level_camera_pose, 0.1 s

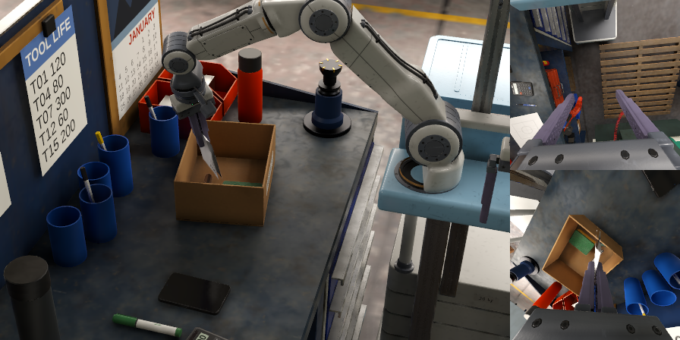R -110 1005 1513, 14 97 22, -89 22 -40, 2. L 407 838 1037, 0 100 0, 96 0 -28, 80. Camera 1223, 0 58 81, 100 0 0
R473751628514597522411522460002 L602710509500600500596500472080

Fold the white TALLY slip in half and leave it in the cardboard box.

R482751642522595521406527477005
